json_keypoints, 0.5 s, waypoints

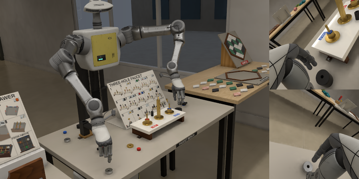R 793 -516 68, 0 2 -100, 92 -40 -1, 15, tips 15 29 134, 16 73 136, 7 47 80, -11 44 71. L 598 211 86, 0 0 -100, -91 41 0, 61, tips 12 -12 134, 25 -90 135, 7 -90 135, -11 -43 71. Base. Camera 1692 -1121 717, -72 63 -30, 67 74 -6
{"right": {"points": [793.2, -517.6, 188.1, 777.3, -508.6, 68.2, 809.3, -522.4, 68.0], "thumb": [15.1, 29.1, 133.9], "index": [16.4, 73.1, 135.9], "middle": [7.0, 47.3, 79.8], "ring": [-10.7, 43.7, 71.1]}, "left": {"points": [598.4, 211.4, 205.5, 561.1, 227.6, 85.6, 635.1, 194.6, 85.5], "thumb": [12.3, -12.4, 133.8], "index": [25.4, -89.7, 135.1], "middle": [6.7, -89.6, 135.4], "ring": [-10.7, -43.2, 71.4]}, "base": [0.0, 0.0, 0.000]}

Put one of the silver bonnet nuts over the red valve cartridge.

{"right": {"points": [795.8, -522.8, 187.1, 780.4, -515.8, 67.1, 811.9, -529.8, 67.2], "thumb": [14.5, 28.4, 133.9], "index": [16.2, 72.7, 135.9], "middle": [6.9, 47.3, 79.7], "ring": [-10.7, 43.7, 71.2]}, "left": {"points": [597.9, 211.6, 206.0, 560.6, 227.6, 86.0, 634.7, 194.5, 85.9], "thumb": [12.3, -12.2, 133.8], "index": [25.4, -89.0, 135.4], "middle": [6.6, -89.1, 135.7], "ring": [-10.7, -43.0, 71.8]}, "base": [0.1, 0.0, 0.000]}
